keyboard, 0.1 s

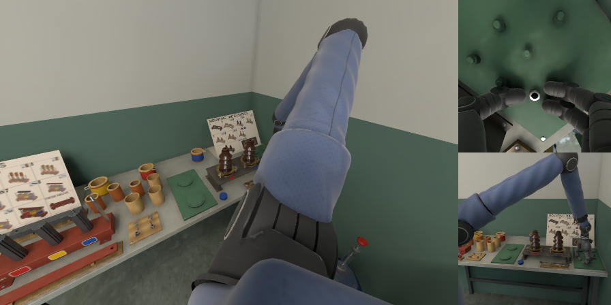R 309 640 869, 0 100 0, 95 0 -30, 24, tips 0 -24 158, 15 22 160, -15 22 160. Base. Head -68 32. Camera 642, 0 53 85, 100 0 0

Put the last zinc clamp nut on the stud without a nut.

> x9 thumb 0 2 0 index 0 -3 0 middle 0 -3 0
